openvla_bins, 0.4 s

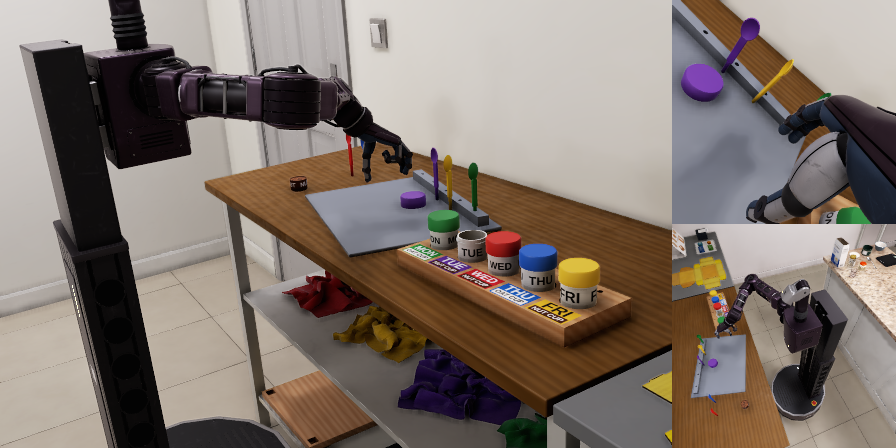R 104 -107 1490, 13 94 33, 94 -22 26, 67, tips 13 -1 104, 20 79 105, 6 79 105, -8 34 55, -17 33 50. Base. Camera 549, -9 -94 -34

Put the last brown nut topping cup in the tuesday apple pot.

92 109 191 123 81 114 212 128 128 128 128 128 128 128 128 128 128 128 128 128 128 128 128 128 128
